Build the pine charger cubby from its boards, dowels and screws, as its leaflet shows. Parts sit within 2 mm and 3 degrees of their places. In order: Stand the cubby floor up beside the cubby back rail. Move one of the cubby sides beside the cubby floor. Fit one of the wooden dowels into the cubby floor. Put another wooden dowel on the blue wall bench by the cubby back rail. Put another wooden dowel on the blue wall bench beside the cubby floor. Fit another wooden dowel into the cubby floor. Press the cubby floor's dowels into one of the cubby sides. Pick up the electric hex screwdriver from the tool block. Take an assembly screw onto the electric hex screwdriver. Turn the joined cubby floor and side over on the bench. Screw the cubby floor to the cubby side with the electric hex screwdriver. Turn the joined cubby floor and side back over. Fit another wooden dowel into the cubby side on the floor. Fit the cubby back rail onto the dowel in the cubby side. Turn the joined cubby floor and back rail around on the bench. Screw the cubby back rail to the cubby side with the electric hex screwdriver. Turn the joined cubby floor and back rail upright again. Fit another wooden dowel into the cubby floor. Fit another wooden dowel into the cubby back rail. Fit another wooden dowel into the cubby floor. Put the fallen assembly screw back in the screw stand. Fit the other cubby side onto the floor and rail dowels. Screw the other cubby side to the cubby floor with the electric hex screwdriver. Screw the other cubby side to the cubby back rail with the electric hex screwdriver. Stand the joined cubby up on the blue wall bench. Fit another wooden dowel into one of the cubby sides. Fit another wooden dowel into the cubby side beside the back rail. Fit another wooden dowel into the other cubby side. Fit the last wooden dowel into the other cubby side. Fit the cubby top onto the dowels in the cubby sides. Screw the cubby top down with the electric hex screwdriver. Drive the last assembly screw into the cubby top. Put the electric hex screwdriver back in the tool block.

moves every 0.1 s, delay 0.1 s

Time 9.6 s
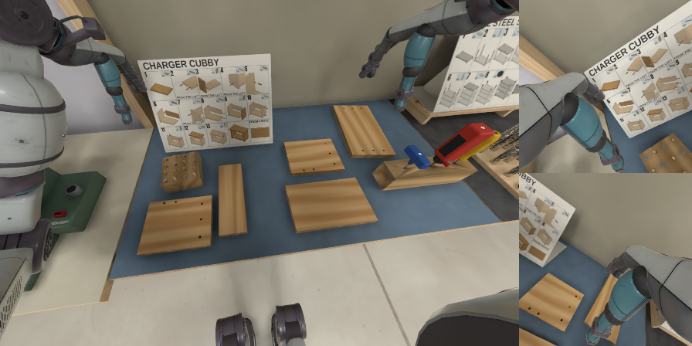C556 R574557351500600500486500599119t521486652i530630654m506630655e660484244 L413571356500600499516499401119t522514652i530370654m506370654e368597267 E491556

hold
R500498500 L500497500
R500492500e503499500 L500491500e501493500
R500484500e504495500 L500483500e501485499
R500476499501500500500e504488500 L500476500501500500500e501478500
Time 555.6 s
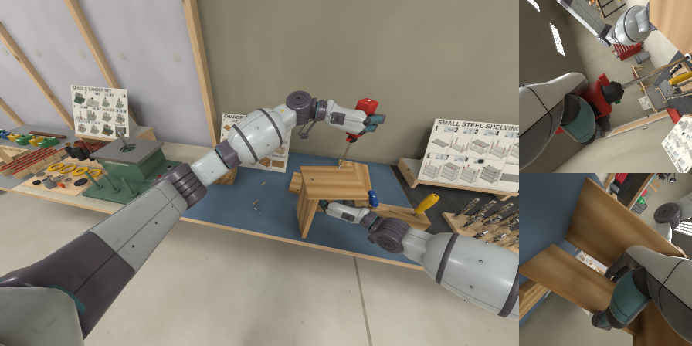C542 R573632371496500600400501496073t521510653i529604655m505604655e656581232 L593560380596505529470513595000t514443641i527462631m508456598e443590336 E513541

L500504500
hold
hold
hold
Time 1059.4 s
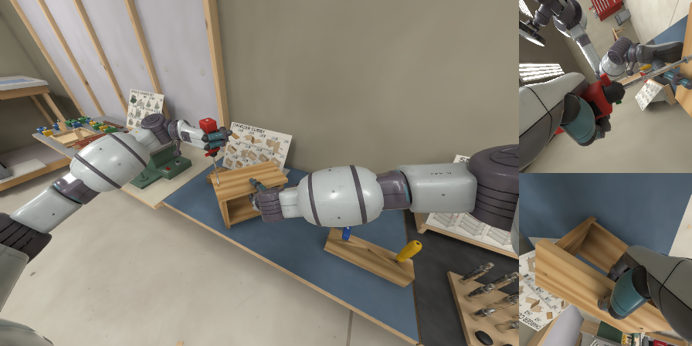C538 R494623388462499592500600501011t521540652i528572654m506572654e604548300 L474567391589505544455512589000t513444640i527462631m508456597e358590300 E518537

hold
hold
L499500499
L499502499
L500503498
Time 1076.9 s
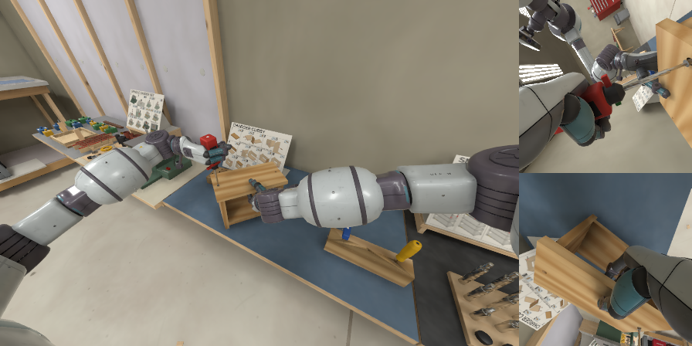C538 R493623388461499592499600501012t522541652i535572654m504573654e604548301 L472580391589504545455513588000t512444640i527462631m508456597e357595297 E518537

hold
L501507500500501499500
L504508499501501502500
Rt506535485m502487494 L505509499501501503500
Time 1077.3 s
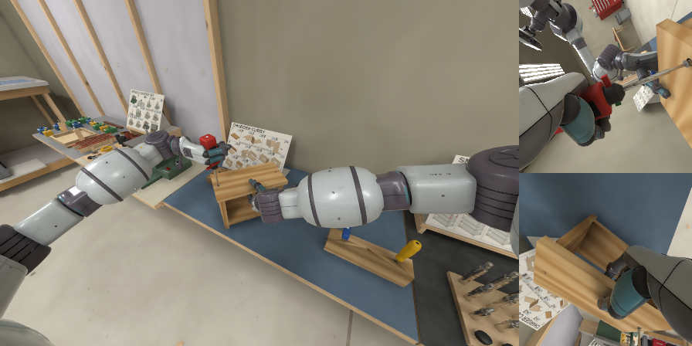C538 R493623388461499592499600501012t522541652i536572654m504573654e604548301 L472580391589504545455513588000t512444640i527462631m508456597e357595297 E518537

L504509499
L501508500
L497508501499502496500
hold
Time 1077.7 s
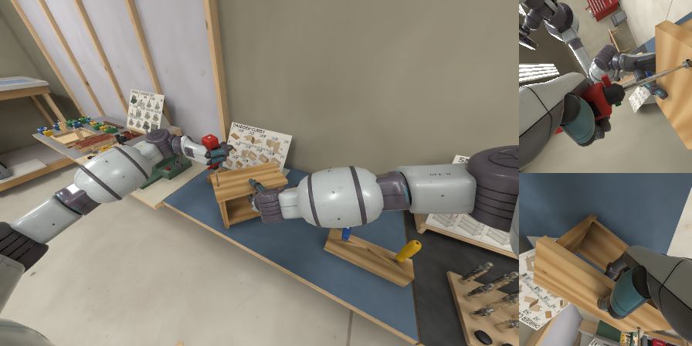C538 R493623388461499592499600501012t523541652i536572654m505573654e604548301 L473581391589507546454511588000t512444640i527462631m508456597e357593297 E518537

L498508500499502496500
L499509500
Rt506535485i493475489 L497509501499502496500
L498507501
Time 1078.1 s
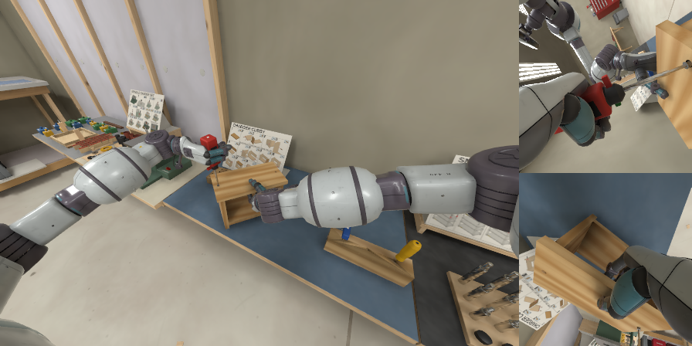C538 R493623388461499592499600501012t523541652i536572654m505573654e604548301 L472581391588506546453512588000t512444640i527462631m507456597e357594297 E518537

L500504500
L502503499500503498500
L502502499500503499500
hold
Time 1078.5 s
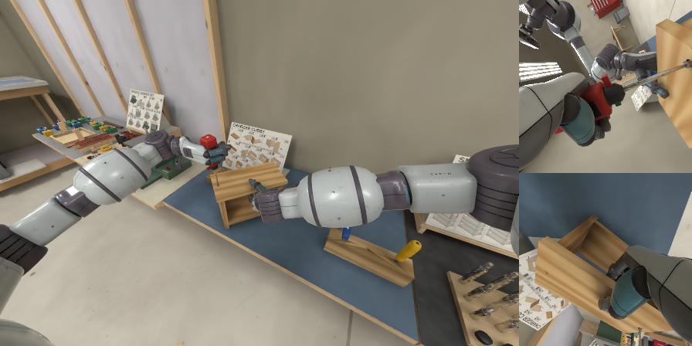C538 R494623388461499592500600501012t520541652i530573654m505573654e604548301 L472581391589505546454513588000t512444640i527462631m508456597e356594296 E518537

Ri499474488m501486493
hold
hold
L498504500499503498500
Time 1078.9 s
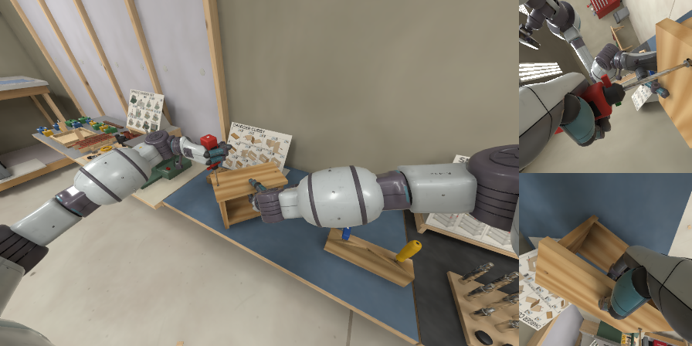C538 R494623388461499592500600501011t520541652i529573654m505573654e604548301 L472581391588505546453513588000t512444640i527462631m508456597e357595296 E518537

L496505500499503497500
L497506500
hold
L503507499500503501500
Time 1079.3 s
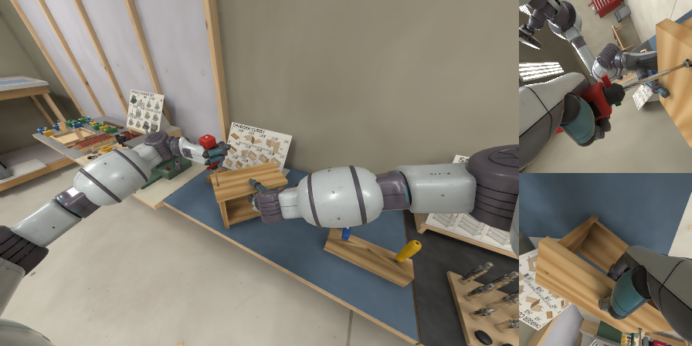C538 R494623388461499592500600501011t520541652i529573654m505573654e604548301 L471581391588504547453514587000t512444640i527462631m508456597e357595296 E518537

L506508498501503503500
L505508498
L502508499
L499507500499502497500
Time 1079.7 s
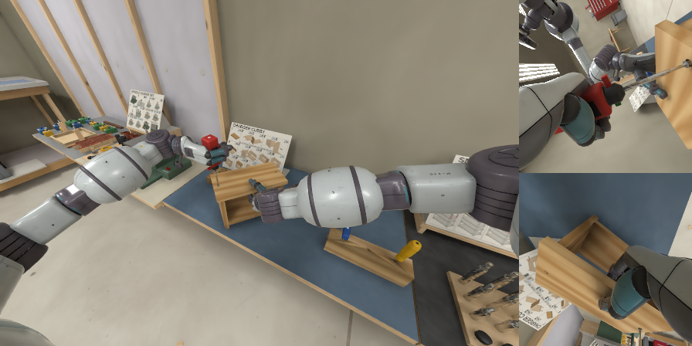C538 R494623388461499592500600501011t520541652i529573654m505573654e604548301 L473581391588507546453511588000t512444640i527462631m508456597e356594297 E518537

L497507500499502496500
hold
L498508501
L498508501499502496500
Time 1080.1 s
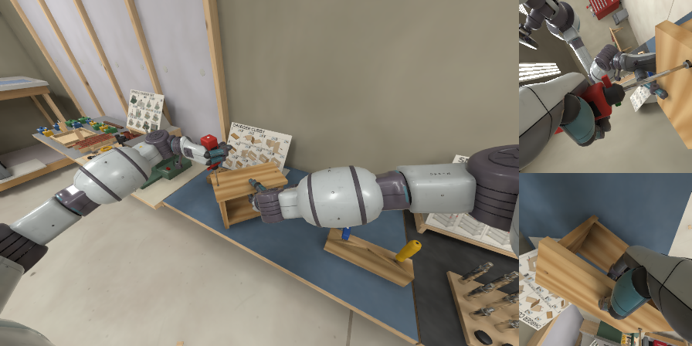C538 R494623388461499592500600501011t520541652i529573654m505573654e604548301 L472581391588506546453512588000t512444640i527462631m508456597e356594297 E518537

L496508501499503495500
L498505500500502496500
L501502499500502499500
L502502499
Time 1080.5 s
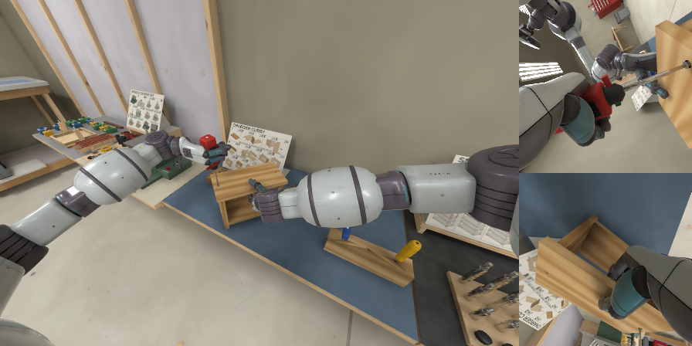C538 R494623388461499592500600501011t520541652i529573654m505573654e604548301 L472581391589505546454513588000t512444640i527462631m508456597e357594296 E518537

hold
L500502499
hold
hold
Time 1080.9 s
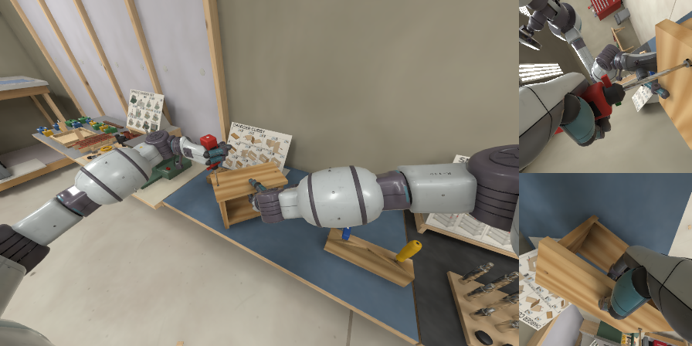C538 R494623388461499592500600501011t520541652i529573654m505573654e604548301 L472581391589504545454513588000t512444640i527462631m508456597e357595296 E518537

L496503500499502497500
L494504501499502495500
L495505501
L499507500
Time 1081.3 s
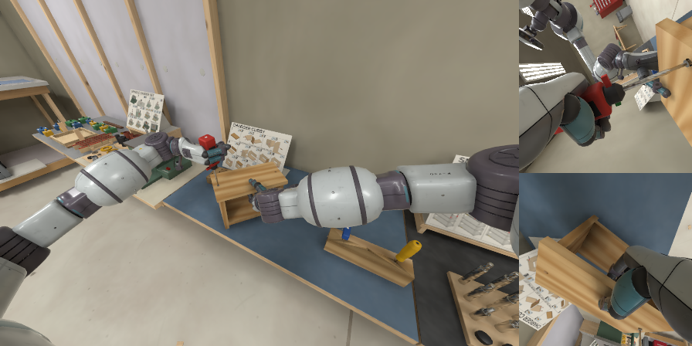C538 R494623388461499592500600501011t520541652i529573654m505573654e604548301 L471580391589502546454515588000t512444640i527462631m508456597e357596296 E518537

L505508498501502503500
L510510496502502507500
L509509497502503505500
L504508499
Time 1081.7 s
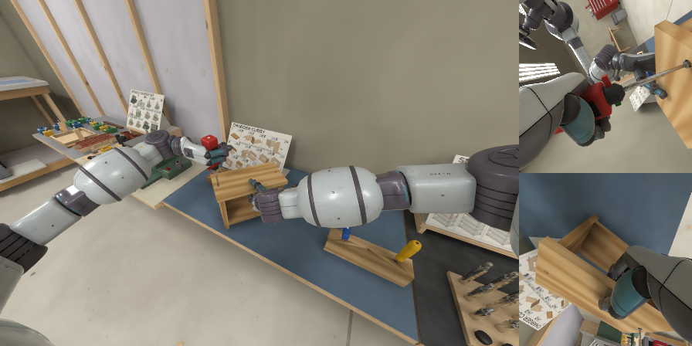C538 R494623388462499592500600501011t520541652i529573654m505573654e604548301 L473582391588507546453510588000t512444640i527462631m508456597e356594297 E518537

L498507500499502497500
L494507501499502494500
hold
L497508501499502496500
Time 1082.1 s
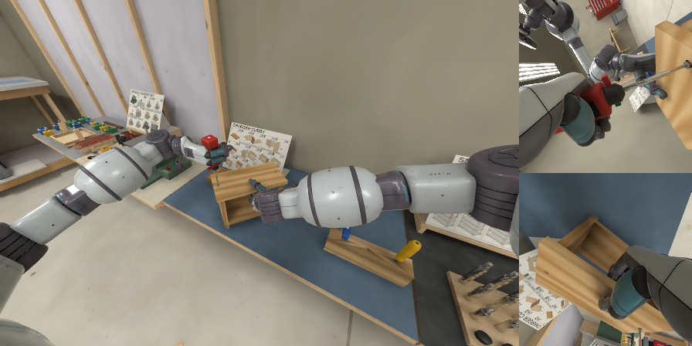C538 R494623388461499592500600501011t520541652i529573654m505573654e604548301 L472581391589506546454512588000t512444640i527462631m507456597e356594297 E518537

L496508501499502495500
Rt510535486i500473488 L494507501499502493500
L498504500500502496500
L503502499501502500500
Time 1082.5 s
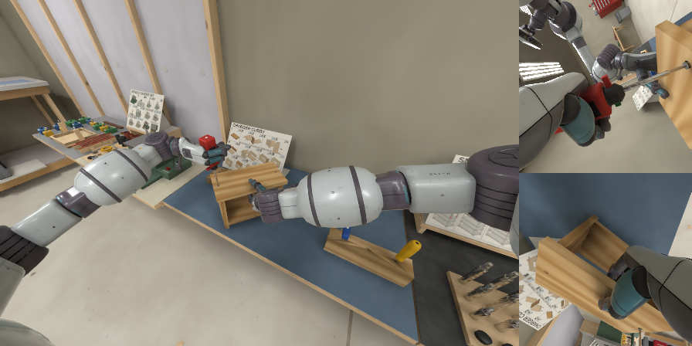C538 R494623388461499592500600501011t520541652i530573654m505573654e604548301 L471581391589504546454515588000t512444640i527462631m507456597e357595296 E518537

L504502499
hold
hold
hold
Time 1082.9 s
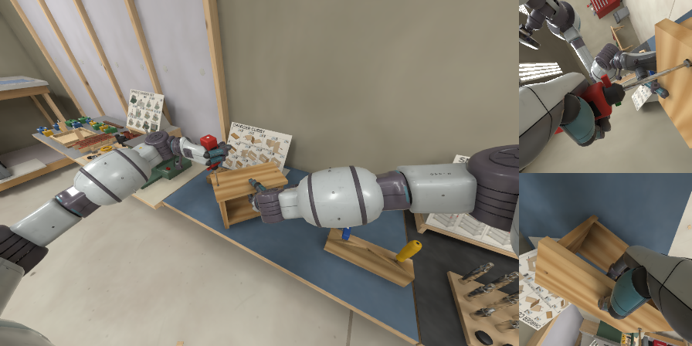C538 R494623388461499592500600501011t521541652i530573654m505573654e604548301 L472581391589504546454513588000t512444640i527462631m508456597e357595296 E518537

hold
hold
L497503500499503497500
L494505501498502495500
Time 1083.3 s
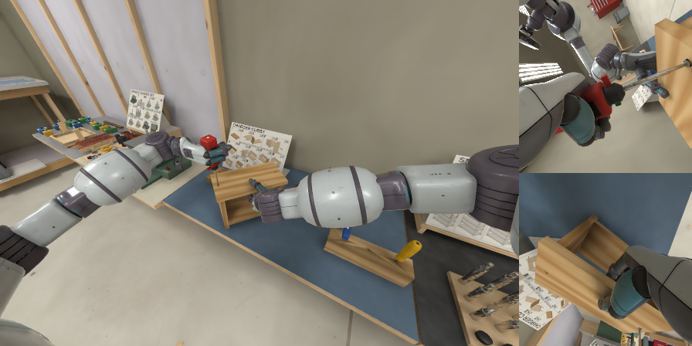C538 R494623388461499592500600501011t521541652i530573654m505573654e604548301 L472581391589504546454513588000t512444640i527462631m508456597e357595296 E518537

hold
L499507500499503499500
L506508498501503503500
L511510496502503507500
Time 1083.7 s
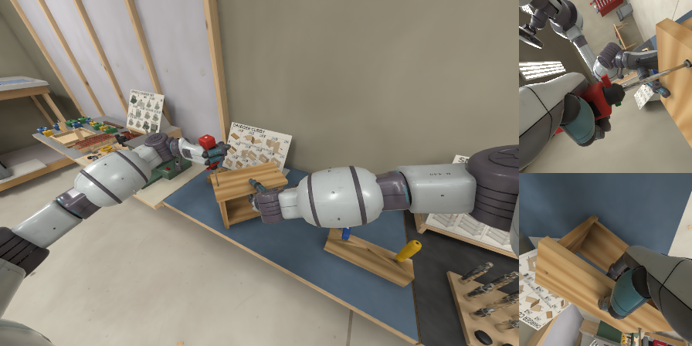C538 R494623388461499592500600501011t521541652i530573654m505573654e604548301 L471581391588503547454515587000t512444640i527462631m508457597e357596296 E518537

L509509497502503505500
hold
L498507500499502497500
L494507501499502494500
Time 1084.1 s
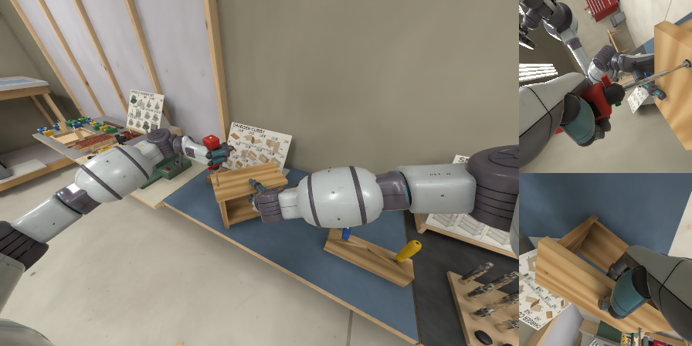C538 R494623388461499592500600501011t521541652i530573654m505573654e604548301 L474582391588509546453510588000t512444640i527462631m508457597e357593297 E518537

hold
L497507500
L499504500500502497500
L499501500
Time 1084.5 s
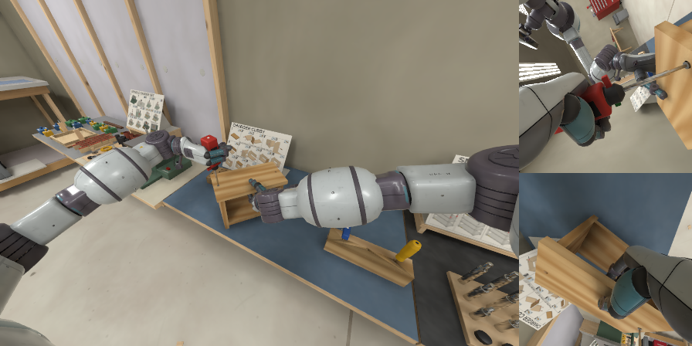C538 R494623388461499592500600501011t521541652i530573654m505573654e604548301 L472581391589506546454512588000t512444640i527462631m507456597e357594297 E518537

L500500500
hold
hold
hold
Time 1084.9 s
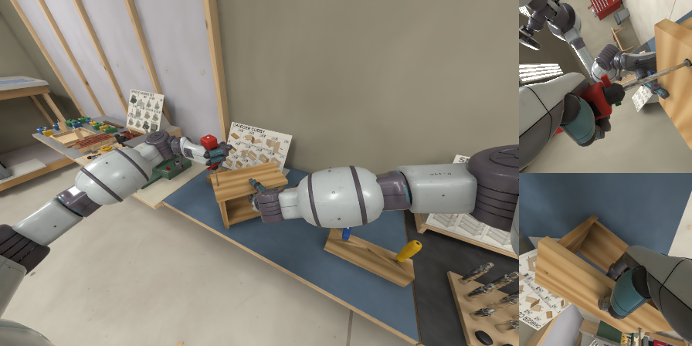C538 R494623388461499592500600501011t521541652i530573654m505573654e604548301 L472581391589504545454513588000t512444640i527462631m508456597e357595296 E518537

L496503501499501497500
L493504501498501495500
L494505501
L499506501
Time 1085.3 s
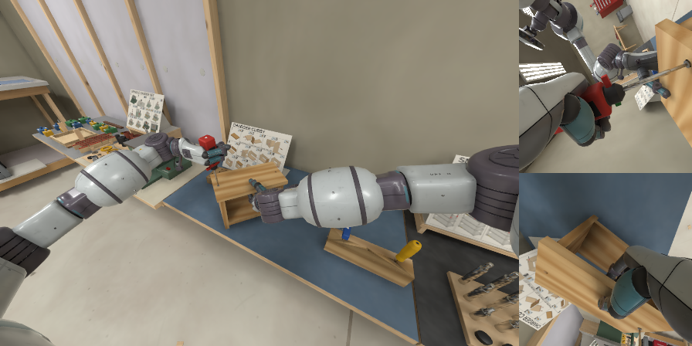C538 R494623388461499592500600501011t521541652i530573654m505573654e604548301 L471581391589501546455515588000t512444640i527462631m508456597e357596296 E518537

L506508499501502504500
L511510497502501507500
L509509498501501505500
hold
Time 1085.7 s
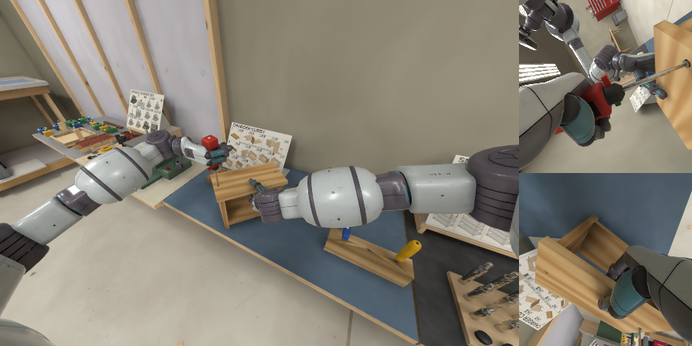C538 R494623388461499592500600501011t521541652i530573654m505573654e604548301 L474582391589507546453510588000t512444640i527462631m508457597e357594297 E518537

L497507500500502497500
L493506501499502494500
L495507501499503494500
L498507501
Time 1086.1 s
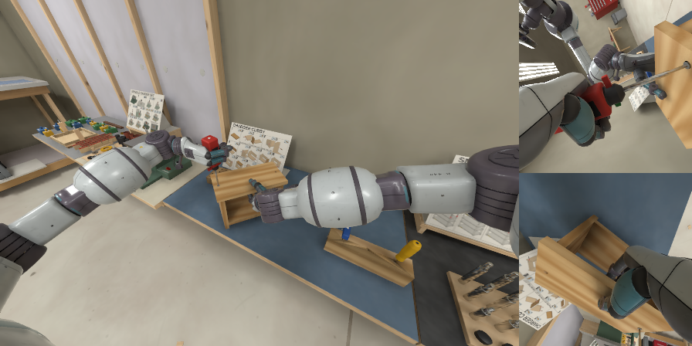C538 R494623388461499592500600501011t521541652i530573654m505573654e604548301 L473582391588506547453512587000t512444640i527462631m507457597e356594297 E518537

L500503501
L500500500
hold
hold
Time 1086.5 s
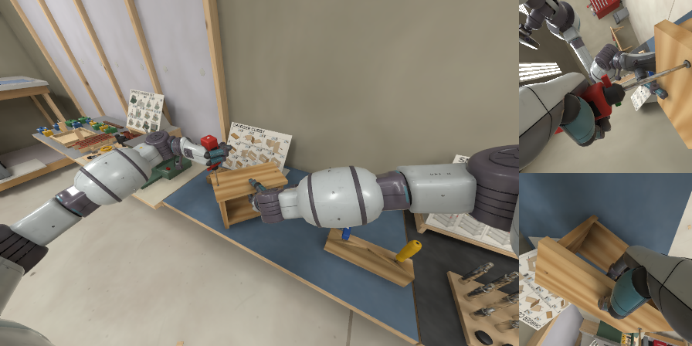C538 R494623388461499592500600501011t521541652i530573654m505573654e604548301 L472581391588505546453513588000t512444640i527462631m508457597e357594296 E518537

hold
hold
hold
L496503501498502497500
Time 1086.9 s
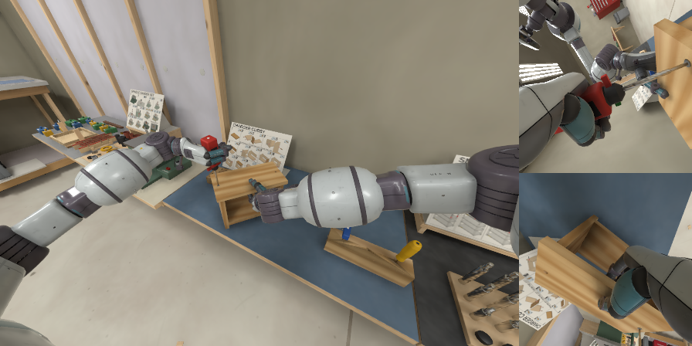C538 R494623388461499592500600501011t521541652i530573654m505573654e604548301 L472581390589504546454513588000t512444640i527462631m508456597e357595296 E518537

L493504502498502495500
L494506501
L499507500499501499500
L506508498501501504500
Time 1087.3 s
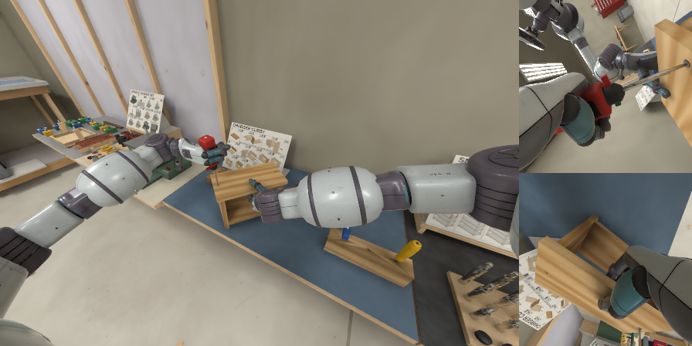C538 R494623388461499592500600501011t521541652i530573654m505573654e604548301 L471581391589502545455516588000t512444640i527462631m508457597e358596296 E518537

L511510497502502507500
L509509497502502505500
L503507499500502501500
L498503500499502497500
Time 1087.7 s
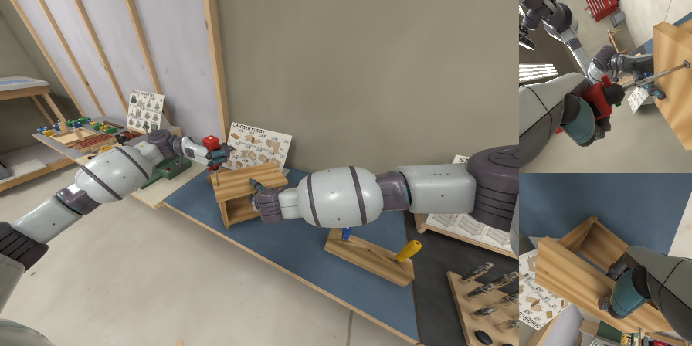C538 R494623388461499592500600501011t521541652i530573654m505573654e604548301 L474582390588509546453510588000t512444640i527462631m508457597e357593297 E518537

L495499501499502494500
L495498501
hold
hold
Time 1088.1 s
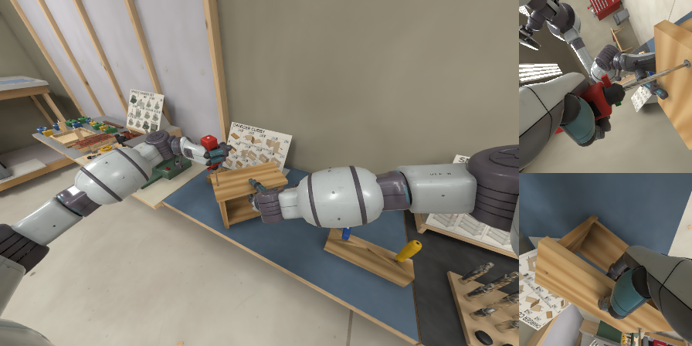C538 R494623388461499592500600501011t521541652i530573654m505573654e604548301 L472581391589505545454512588000t513444640i527462631m508457597e357594296 E518537

L500501499499501499500
hold
hold
Rt510535486i499472487 L501502503497501501500
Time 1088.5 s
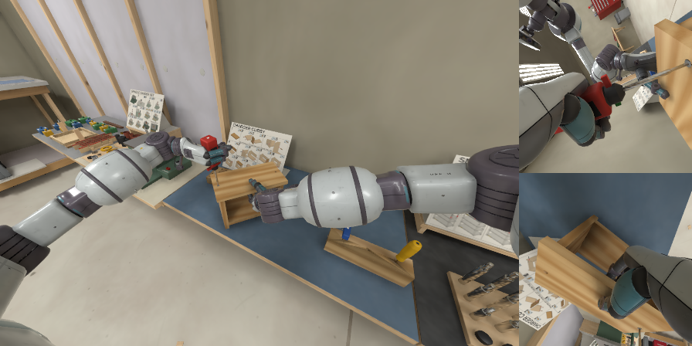C538 R494623388461499592500600501011t521541652i530573654m505573654e604548301 L472581390589504545454513588000t512444640i527462631m508457597e357595296 E518537

L502503506495501501500
L501504505
Ri502473488 L500506502
L499506500499502500500
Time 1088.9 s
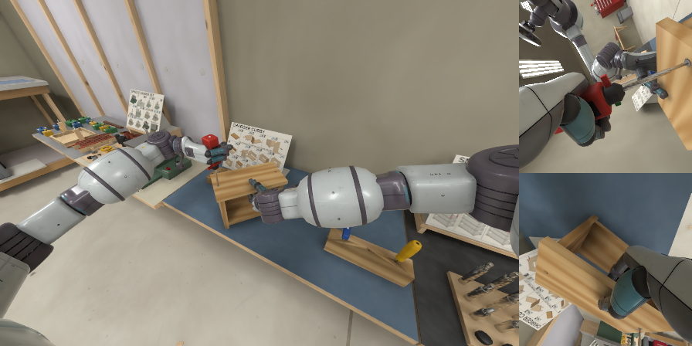C538 R494623388461499592500600501011t520541652i526573654m505573654e604548301 L473582392589507546454516587000t512444640i527462631m508457597e358595298 E518537

hold
Ri505475489 L500506500
hold
L500503500
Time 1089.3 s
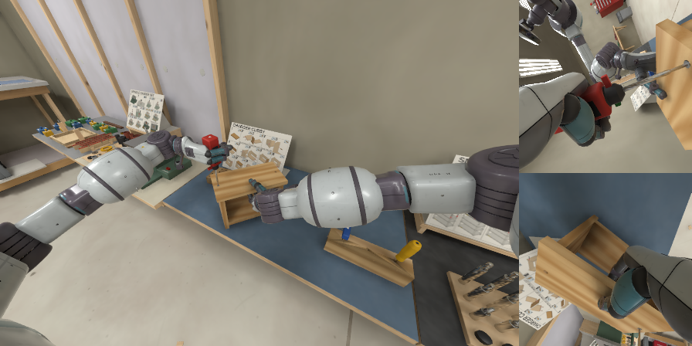C538 R493623388461499592500600501011t522541653i529573654m505573654e604548301 L473582392588508546453516587000t512444640i527462631m508457597e358594298 E518537

Rt507535485i497472486 L499501501
L500500500
hold
hold
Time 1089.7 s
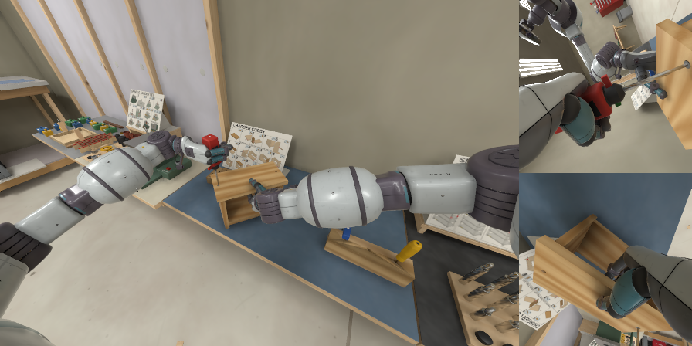C538 R493623387461499592500600501011t524541653i533572654m505573654e604548301 L473582392588507546453516587000t512444640i527462631m508457597e358594297 E518537

hold
L500503500
L500506500
Rt505535485
L500507500
hold
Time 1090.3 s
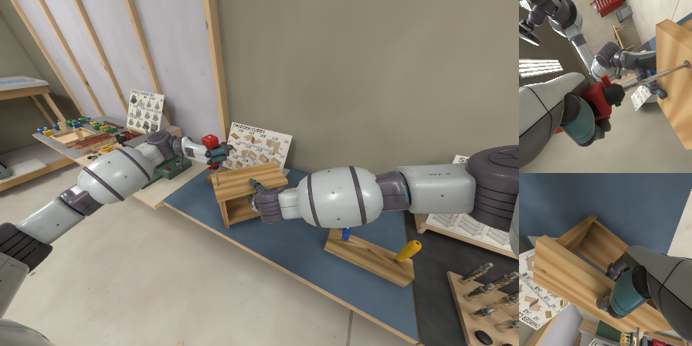C538 R493623388461499592500600501011t524541653i533572654m505573654e604548301 L473582392588507546453516587000t512444640i527462631m508457597e358595298 E518537

hold
hold
hold
hold
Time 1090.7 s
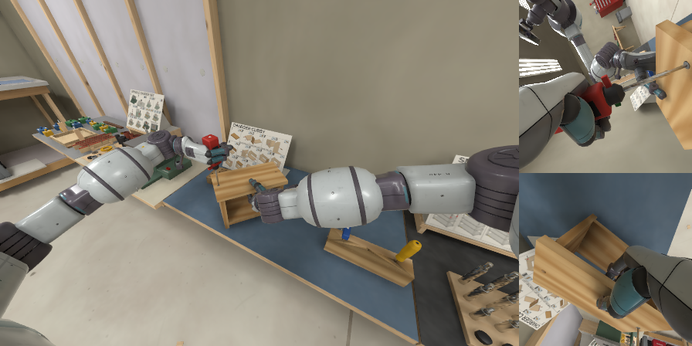C538 R493623388461499592500600501011t524541653i533572654m505573654e604548301 L473582392588508546453515587000t512444640i527462631m508457597e358594298 E518537

hold
hold
hold
L500504500
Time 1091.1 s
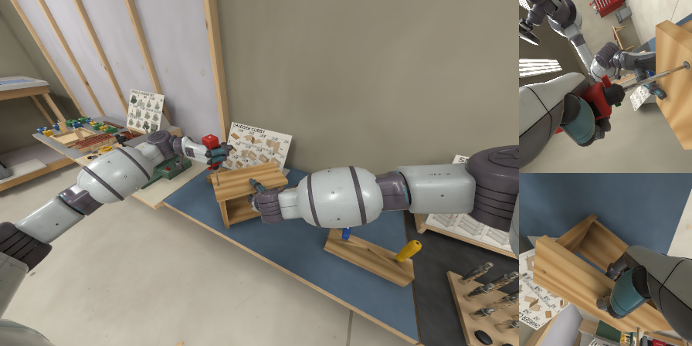C538 R493623388461499592500600501011t524541653i533572654m505573654e604548301 L473582392589508546453515587000t512444640i527462631m508457597e358594298 E518537

Rt504535485i496472486 L500501500
hold
hold
hold
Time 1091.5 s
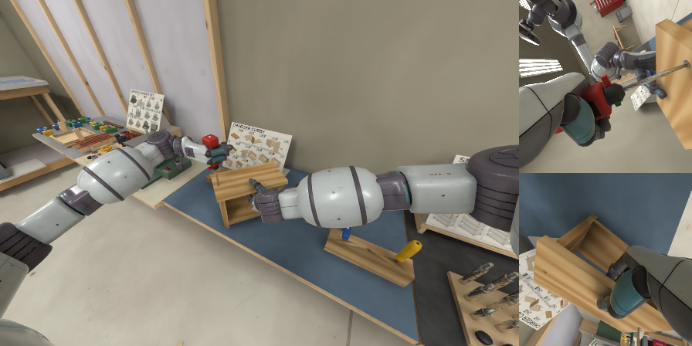C538 R494623388461499592500600501011t523541653i530572654m505573654e604548301 L473582392588507546453516587000t512444640i527462631m508457597e358594297 E518537

Rt505535485i499473487
L500500499
hold
hold
Rt506535485i501474488 L500503499
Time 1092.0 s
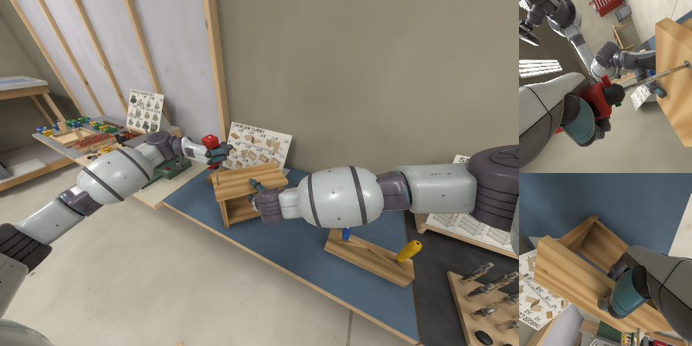C538 R494623388461499592500600501011t521541653i528572654m505573654e604548301 L473582392588506547453515587000t512444640i527462631m508457597e358595297 E518537

L500505499
L500506499
Ri494471485 L500506499
L500506499
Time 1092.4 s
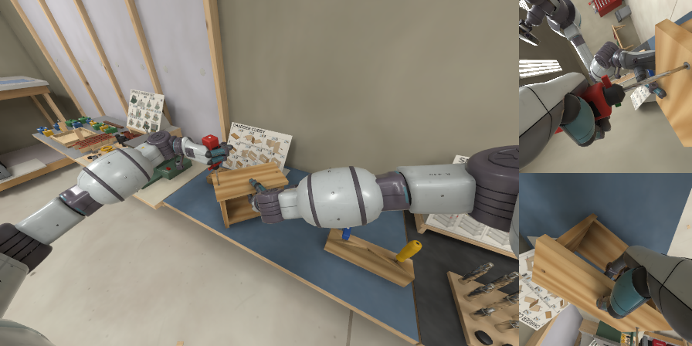C538 R493623388461499592500600501011t524540653i537572654m505572654e604548301 L473582393588507547453515587000t512444640i527462631m507457597e358595297 E518537

L500506499
Ri498472487
Ri500473488 L499506499
hold
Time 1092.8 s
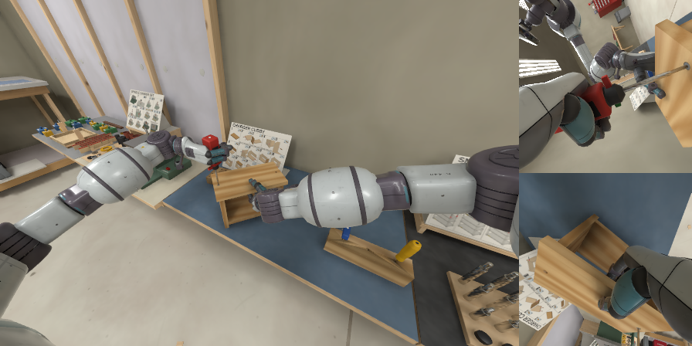C538 R494623388461499592500600501011t520541653i530572654m505573654e604548301 L473582393588508547453514587000t512444640i527462631m507457597e357594297 E518537

hold
Ri502475489 L500504499
L500501499
L499500499
